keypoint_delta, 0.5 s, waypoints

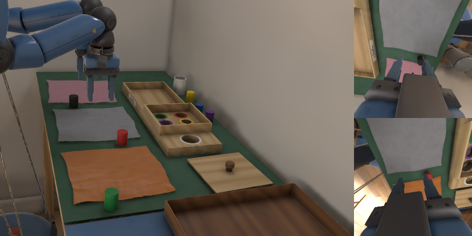R -183 432 1117, 0 100 0, 94 0 35, 52. L -253 432 1305, 0 100 0, -94 0 -35, 53. Base. Camera 563, 4 39 92, 99 -11 0

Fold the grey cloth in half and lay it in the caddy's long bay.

R499588501497500498505499502 L501588501 B500500500
